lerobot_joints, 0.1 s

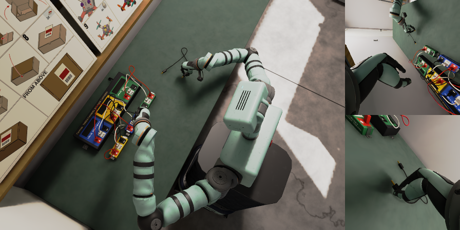R joints 33 65 -13 133 81 -108 87, 468 -270 34, 0 0 -100, 100 -1 0, 1, tips 17 29 104, 14 48 105, 5 37 53. L joints 96 82 -46 115 123 -70 -22, 515 161 292, 64 0 -77, 0 100 0, 10, tips 12 -24 104, 12 -56 106, 6 -37 62. Torso joints 173. Base. Camera 262 490 1333, 11 -36 -93, -88 -47 8
{"right_j1.pos": 32.9, "right_j2.pos": 64.8, "right_j3.pos": -13.5, "right_j4.pos": 133.4, "right_j5.pos": 80.8, "right_j6.pos": -108.1, "right_j7.pos": 87.1, "right_grip.pos": 1, "right_thumb_x.pos": 16.9, "right_thumb_y.pos": 29.3, "right_thumb_z.pos": 104.2, "right_index_x.pos": 13.8, "right_index_y.pos": 48.4, "right_index_z.pos": 105.1, "right_middle_x.pos": 5.4, "right_middle_y.pos": 37.4, "right_middle_z.pos": 53.1, "left_j1.pos": 95.7, "left_j2.pos": 82.4, "left_j3.pos": -46.4, "left_j4.pos": 114.7, "left_j5.pos": 123.5, "left_j6.pos": -70.2, "left_j7.pos": -21.8, "left_grip.pos": 13, "left_thumb_x.pos": 12.2, "left_thumb_y.pos": -23.7, "left_thumb_z.pos": 104.3, "left_index_x.pos": 12.4, "left_index_y.pos": -56.1, "left_index_z.pos": 105.9, "left_middle_x.pos": 5.6, "left_middle_y.pos": -36.7, "left_middle_z.pos": 62.1, "t1.pos": 172.5, "forward.pos": 0.0, "left.pos": 0.0, "turn_left.pos": 0.0}

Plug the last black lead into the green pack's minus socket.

{"right_j1.pos": 31.0, "right_j2.pos": 63.5, "right_j3.pos": -14.0, "right_j4.pos": 132.9, "right_j5.pos": 77.6, "right_j6.pos": -106.4, "right_j7.pos": 85.5, "right_grip.pos": 0, "right_thumb_x.pos": 14.9, "right_thumb_y.pos": 35.3, "right_thumb_z.pos": 102.2, "right_index_x.pos": 13.7, "right_index_y.pos": 43.4, "right_index_z.pos": 103.1, "right_middle_x.pos": 5.4, "right_middle_y.pos": 37.5, "right_middle_z.pos": 53.1, "left_j1.pos": 95.7, "left_j2.pos": 82.4, "left_j3.pos": -46.4, "left_j4.pos": 114.7, "left_j5.pos": 123.5, "left_j6.pos": -70.2, "left_j7.pos": -21.8, "left_grip.pos": 12, "left_thumb_x.pos": 12.1, "left_thumb_y.pos": -23.2, "left_thumb_z.pos": 104.0, "left_index_x.pos": 12.2, "left_index_y.pos": -55.9, "left_index_z.pos": 105.9, "left_middle_x.pos": 5.5, "left_middle_y.pos": -36.2, "left_middle_z.pos": 61.4, "t1.pos": 172.5, "forward.pos": 0.0, "left.pos": 0.0, "turn_left.pos": 0.0}
